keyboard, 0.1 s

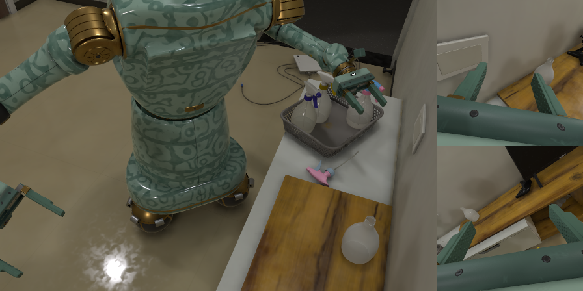R -319 607 386, 87 34 -35, -46 33 -82, 110. L 444 693 893, 39 21 -90, -92 9 -38, 67. Camera 959, 1 69 72, 100 -1 0

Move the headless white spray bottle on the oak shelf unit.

L> a4 f8 s23 q1 j2 x5
